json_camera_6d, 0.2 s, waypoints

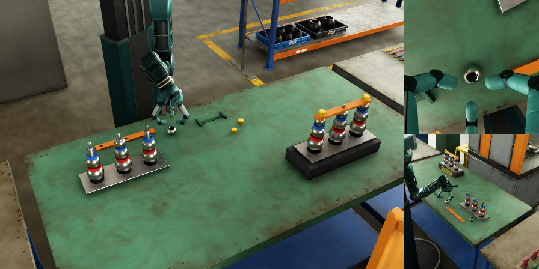R -115 -47 1572, 1 79 62, -88 -29 38, 45, tips 0 -31 136, 27 15 136, -26 15 136. Base. Camera 1806, 0 -79 -62
{"arm": {"position": [-0.115, -0.047, 1.572], "rotation": [-0.482, 0.543, -0.688, -0.876, -0.292, 0.383], "gripper": 0.045, "thumb": [0.000, -0.031, 0.136], "index": [0.027, 0.015, 0.136], "middle": [-0.026, 0.015, 0.136]}, "base": [0.000, 0.000, 0.000]}

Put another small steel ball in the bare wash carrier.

{"arm": {"position": [-0.115, -0.041, 1.575], "rotation": [-0.482, 0.542, -0.688, -0.876, -0.290, 0.386], "gripper": 0.045, "thumb": [0.000, -0.031, 0.136], "index": [0.027, 0.016, 0.136], "middle": [-0.026, 0.015, 0.136]}, "base": [0.000, 0.000, 0.000]}
